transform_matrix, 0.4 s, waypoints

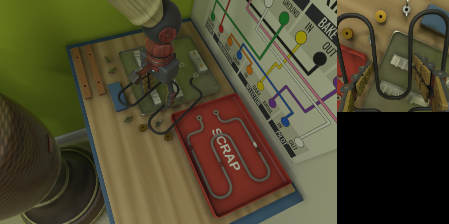R 578 16 84, 0 -1 -100, -51 86 -1, 75. Camera 473 -305 651, 19 41 -89, 95 -30 7
matrix: -0.859 -0.512 -0.002 0.578 -0.512 0.859 -0.012 0.016 0.008 -0.009 -1.000 0.084; gripper: 0.075

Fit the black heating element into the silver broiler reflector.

matrix: -0.989 -0.150 0.004 0.612 -0.150 0.989 0.002 0.124 -0.005 0.001 -1.000 0.085; gripper: 0.069
